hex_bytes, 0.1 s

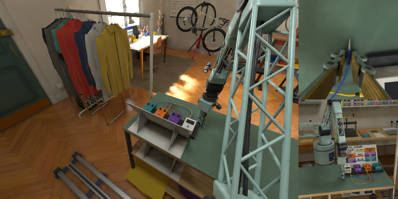R 395 750 659, 1 100 0, -73 0 -69, 17. Base. Camera 777, 0 62 78, 100 0 0

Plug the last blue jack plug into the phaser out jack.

800800800801809802FFF800800800
